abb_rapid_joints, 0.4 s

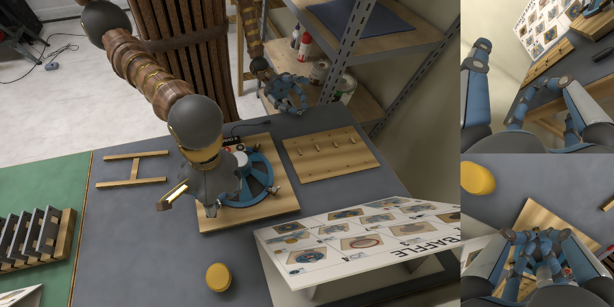R joints 7 14 -21 85 5 -99 -143, 628 -143 91, -1 0 -100, -92 39 1, 17, tips 0 -18 179, 18 0 179, 0 18 179, -18 0 179. L joints -4 -30 1 70 8 51 85, 401 259 28, 100 5 0, 5 -100 -1, 16, tips 0 18 180, 120 0 176, 0 -18 180, -126 0 173. Torso joints 623. Base. Camera 860 -173 621, -53 18 -83, 39 92 -4
T_ROB_R: MoveAbsJ [6.7,13.9,-20.9,85.4,5.3,-98.7,-142.7], vmax, fine, tool0;
T_ROB_R: g_MoveTo 16.9;
T_ROB_R: Set_thumb [0.0,-18.3,179.1];
T_ROB_R: Set_index [17.7,-0.3,178.7];
T_ROB_R: Set_middle [-0.1,18.2,178.9];
T_ROB_R: Set_ring [-17.7,-0.4,178.7];
T_ROB_L: MoveAbsJ [-3.8,-30.5,0.9,69.7,7.6,51.2,85.0], vmax, fine, tool0;
T_ROB_L: g_MoveTo 16.2;
T_ROB_L: Set_thumb [0.0,17.6,179.6];
T_ROB_L: Set_index [120.0,0.1,175.7];
T_ROB_L: Set_middle [0.0,-18.2,180.0];
T_ROB_L: Set_ring [-126.1,-0.1,173.0];
Set_torso [622.9];
Set_base [0.0,0.0,0.0];

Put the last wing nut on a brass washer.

T_ROB_R: Set_index [18.1,-0.3,178.9];
T_ROB_R: Set_middle [-0.1,18.7,178.5];
T_ROB_R: Set_ring [-18.1,-0.4,178.9];
T_ROB_L: MoveAbsJ [-3.9,-29.9,1.0,68.6,7.6,51.6,85.0], vmax, fine, tool0;
T_ROB_L: g_MoveTo 1.3;
T_ROB_L: Set_thumb [0.0,9.7,175.6];
T_ROB_L: Set_index [120.4,0.1,175.5];
T_ROB_L: Set_middle [-0.1,-6.1,174.0];
T_ROB_L: Set_ring [-129.1,0.0,170.9];
Set_base [0.1,0.1,0.0];
